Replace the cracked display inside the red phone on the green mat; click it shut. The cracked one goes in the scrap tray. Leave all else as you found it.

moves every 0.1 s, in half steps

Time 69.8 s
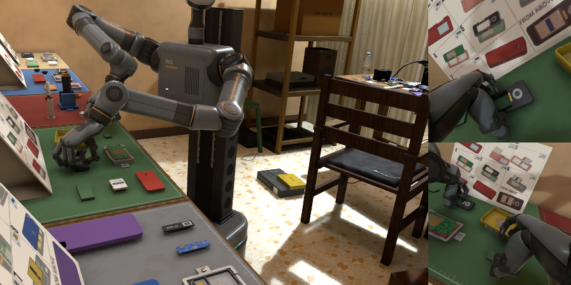C520 R414602555520594472412505454023t517520607i526573609m506544575r487540566e372526643 L413612492499600499578501563026t517484608i526426609m506456574r487459566e514588540

L500502500m500500497
Lt500495499i500505499m500500497r500500497
Lm500500497r500500497
Lt500494498m500500497
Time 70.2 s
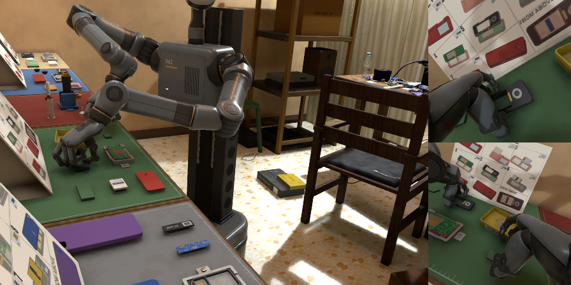C520 R414602555520594472412505454023t517520607i526573609m506544575r487540566e372526643 L413612492499600499578502563025t517483608i526428609m506456570r487459562e514588540

Lm500500497r500500497
L500498500m500500497
L500492500m500500497r500499497
L500484500
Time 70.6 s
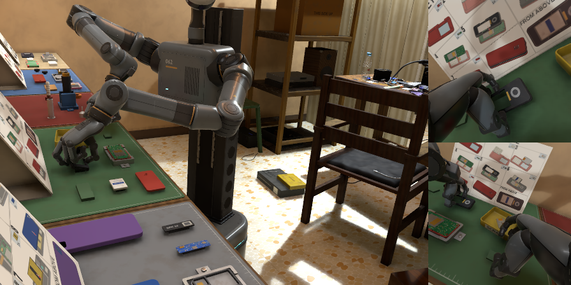C520 R414602555520594472412505454023t517520607i526573609m506544575r487540566e372526643 L413611492499600499578501563024t517482608i526429609m506455567r487459559e514588540

L500476500i500504499m500500497r500499498
L503464503t500495499i499504499r500499498
L511448509t501495499m500500498
L531450524t500497500i500502500r500499500e531486492
